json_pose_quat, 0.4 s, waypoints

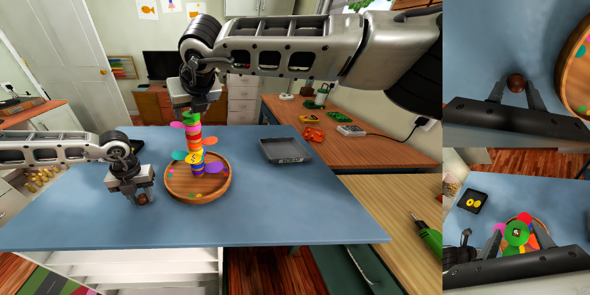R 511 155 261, 53 36 -77, 56 -83 0, 63. L 376 304 15, 0 0 -100, 35 -94 0, 40. Base. Head 8 36. Camera 126 12 428, 80 11 -59, 14 -99 0
{"right": {"position": [0.511, 0.155, 0.261], "rotation": [0.100, -0.898, -0.277, -0.327], "gripper": 0.063}, "left": {"position": [0.376, 0.304, 0.015], "rotation": [0.001, -0.984, -0.178, 0.002], "gripper": 0.040}, "base": [0.000, 0.000, 0.000], "head": [0.140, 0.630]}

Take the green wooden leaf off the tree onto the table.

{"right": {"position": [0.513, 0.155, 0.259], "rotation": [0.103, -0.896, -0.283, -0.326], "gripper": 0.043}, "left": {"position": [0.375, 0.305, 0.014], "gripper": 0.052}}
